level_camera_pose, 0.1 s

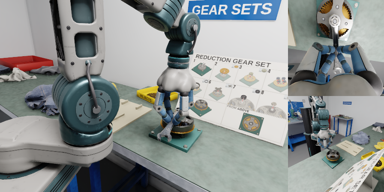R 99 257 494, 1 100 0, 34 0 -94, 16, tips 0 -17 155, 17 0 155, 0 18 156, -16 0 155. Base. Camera 371, 1 36 93, 100 -4 0
R525564373501600500534500406016t500500500i500500500m500500500r500500500 B500500500

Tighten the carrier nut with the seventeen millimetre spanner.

R523564374500600500528500404000t500516491i474500483m500473482r526500483
